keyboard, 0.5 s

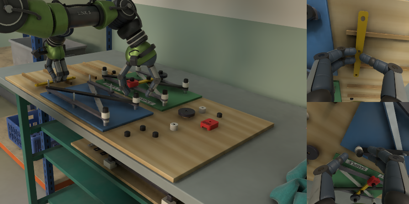R -34 350 964, -6 100 1, -99 -6 15, 47, tips 0 -32 145, 12 32 146, -12 32 147. L -340 401 1180, 0 100 0, -69 0 73, 6, tips 0 12 129, 12 -12 131, -12 -12 131. Base. Camera 429, 1 37 93, 100 -4 0

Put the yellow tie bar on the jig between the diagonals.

R> d74 r25 s33 e14 l1 L> d11 r46 s12 k8 q12 l10 x6
